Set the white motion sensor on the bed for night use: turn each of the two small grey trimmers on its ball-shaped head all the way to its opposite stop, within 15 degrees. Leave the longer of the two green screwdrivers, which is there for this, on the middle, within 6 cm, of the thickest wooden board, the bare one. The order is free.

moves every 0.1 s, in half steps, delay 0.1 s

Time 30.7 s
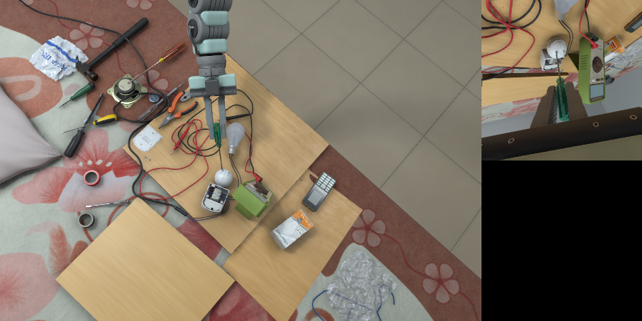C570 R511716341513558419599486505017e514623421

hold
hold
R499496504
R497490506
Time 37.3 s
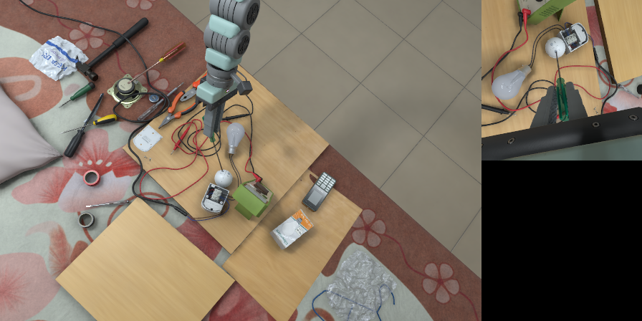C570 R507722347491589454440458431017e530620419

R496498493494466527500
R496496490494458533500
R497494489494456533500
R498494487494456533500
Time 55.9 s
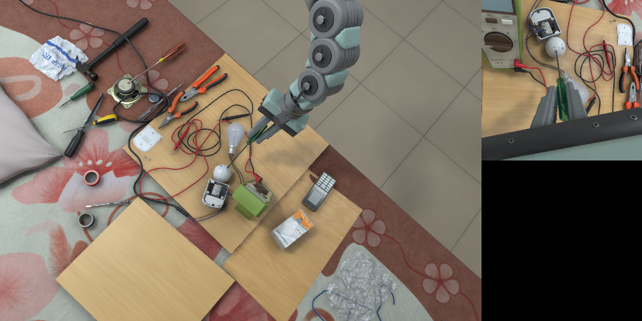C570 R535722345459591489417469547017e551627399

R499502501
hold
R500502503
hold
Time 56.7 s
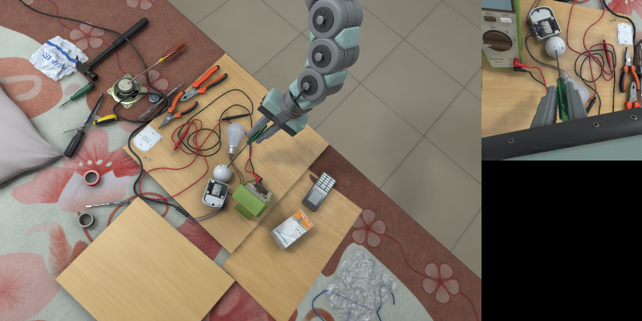C570 R535723346459591489417469547017e551627399

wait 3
R499502501
hold
hold
R501504499490518493500
R506504494478534485500
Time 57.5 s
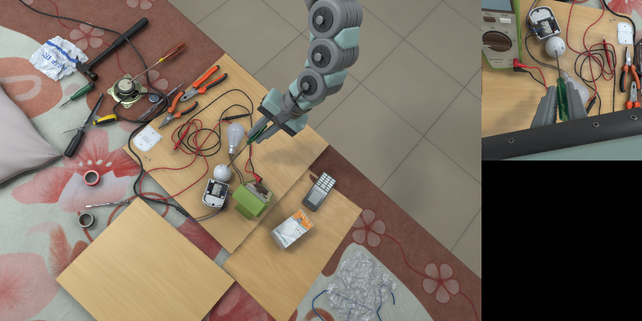C570 R535723346460591489418469547017e551627399

R508504494474542481500
R508504491474542478500
R507504490475542479500
R505502491474542481500
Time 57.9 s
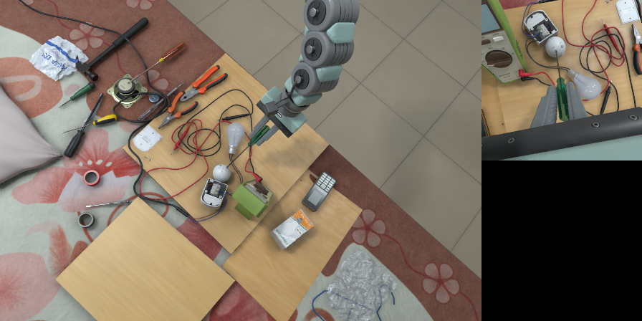C570 R537723344467593483431489572017e553626404

R507502490474542481500
R505502491474542481500e529496519
R504500490473542479500e530496518
R504500493475544479500e527494518
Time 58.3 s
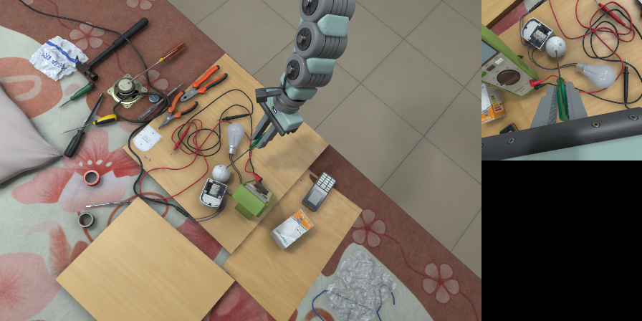C570 R538723342473593474456513589017e558625408

R503498491475544479500
R503498489475542479500
R501496490474542481500
R500496489473542479500
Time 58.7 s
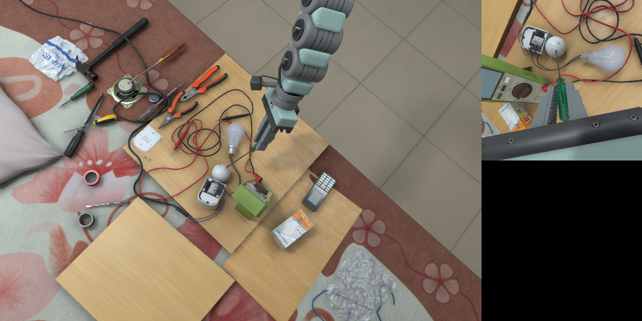C570 R539723340476590464488534593017e564624412

R498496490473542479500
R497496492475542479500
R497496492475542479500
R497496492477538481500
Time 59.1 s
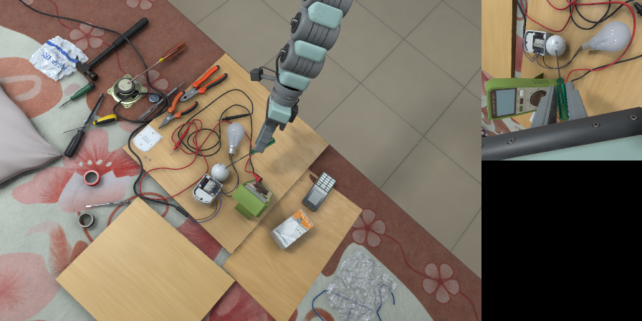C570 R538722338476585453521552583017e570624413

R497498497486524489500
R500500500496510496500
hold
R500500500501500499500
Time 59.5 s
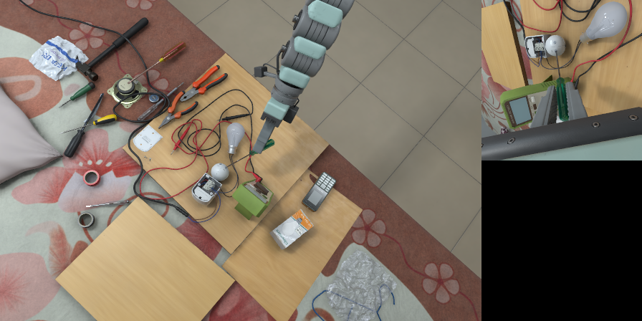C570 R538721337474581448540558571017e574624413

hold
hold
R500498494490520493500
R498496487483540486500
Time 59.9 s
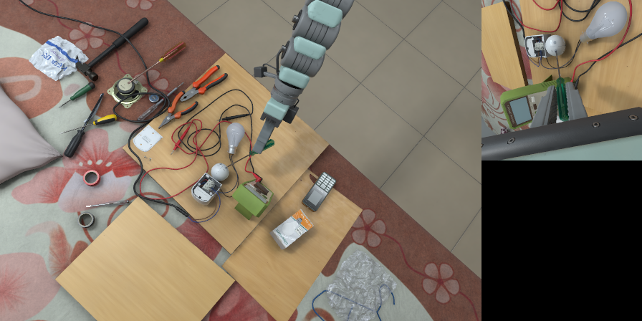C570 R538721337474581448540558571017e573624413

R498494484480550483500
R495494485478550485500
R495496487477550486500
R494496489476548488500
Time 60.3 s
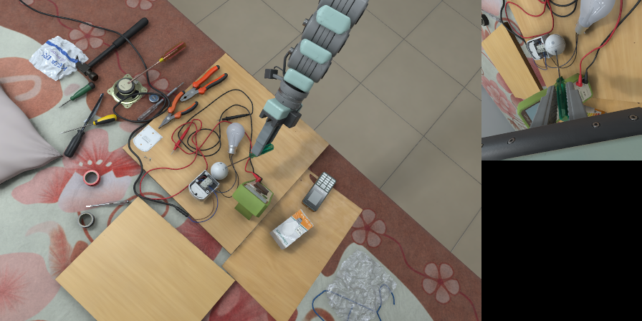C570 R537720334465577446565561545017e584623406

R493494487477548486500
R491496492477548486500
R491496495473548488500
R490496499470546485500
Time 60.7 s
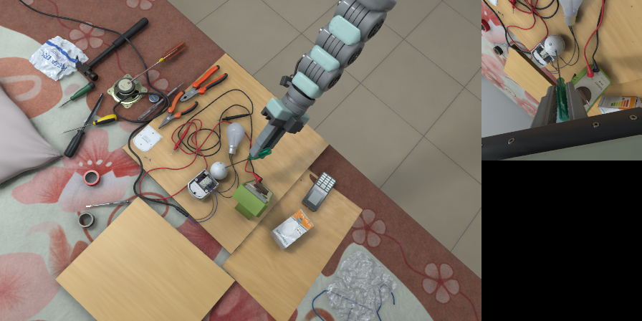C570 R536718331453571448580560509017e593623396

R487494502469544484500
R489496503469544484500
R489496503469544484500
R489496503470546485500
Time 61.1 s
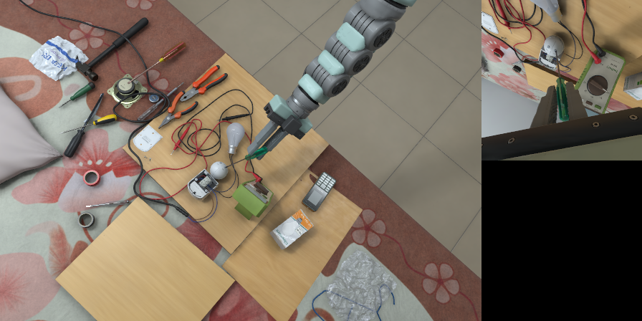C570 R534717331442564449581549469017e596624393

R490498504470544485500
R490500507467544485500
R489500509469544484500
R492500509469544484500
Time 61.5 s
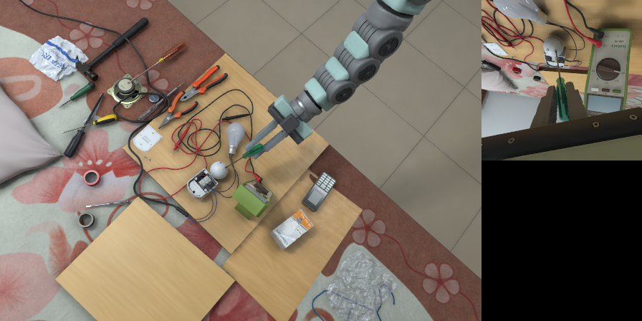C570 R532716332432559456569530434017e597624388

R495502509469544484500
R493502510469544484500
R493504510469544484500
R496504510469544484500
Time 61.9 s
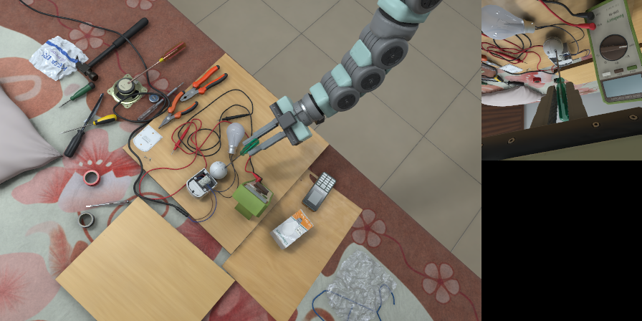C570 R530715334425557465546506411017e598625383

R496506510469544484500
R496506510469544484500
R496506510469544484500
R495506511467544485500
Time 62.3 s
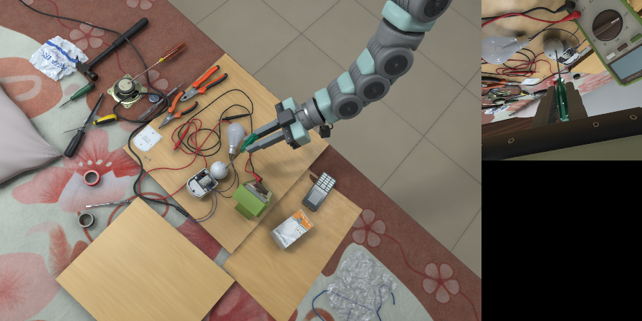C570 R529716337422557475519484403017e598624377

R496506510467544485500
R497506509469544484500
R499508507469544484500
R499508507470542485500e494492480
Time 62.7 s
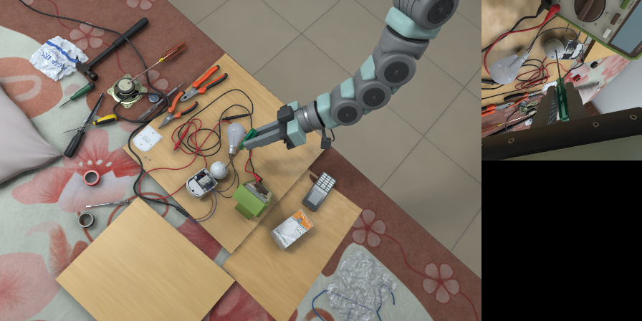C570 R529717339422561488481458411017e599622372

R497506506481528491500e494494489
hold
hold
hold
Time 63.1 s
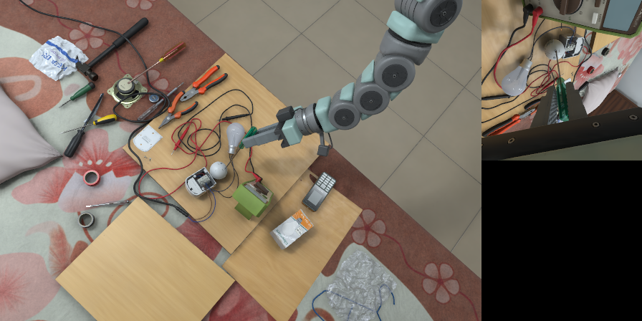C570 R530717340424565494461448424017e598621370

hold
R500498486517500500500
R499492472531500499500
R499492460540500499500
